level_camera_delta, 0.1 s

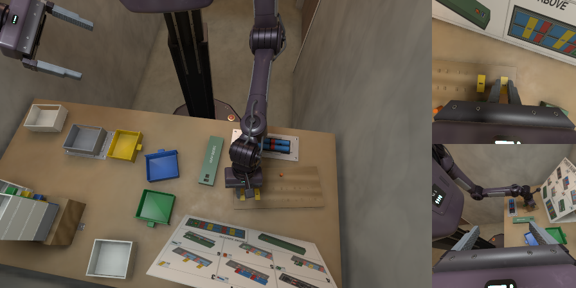R -304 357 380, 81 59 3, -10 19 -98, 110. L 51 775 153, 1 94 -35, -100 0 -2, 15. Base. Camera 806, -4 92 40, 100 5 0

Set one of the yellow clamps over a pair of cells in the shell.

R500500500500500500500 L500499500500500500493 B500500500
